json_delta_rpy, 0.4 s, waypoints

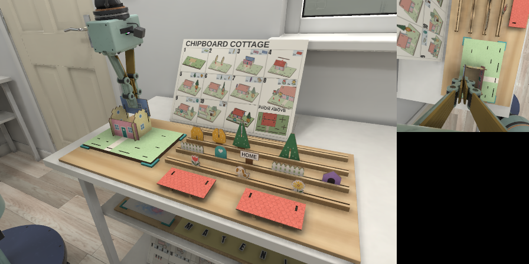R 447 -433 119, 6 0 -100, -100 0 -6, 2. Base. Camera -94 -961 382, 77 43 -47, 46 -89 -6

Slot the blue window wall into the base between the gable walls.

{"arm": {"position": {"x": 0.2, "y": -0.1, "z": -17.8}, "rotation": {"roll": -0.1, "pitch": 0.0, "yaw": -0.1}, "grip": 0.00}, "base": {"forward": 0.0, "left": 0.1, "turn_left": 0.0}}
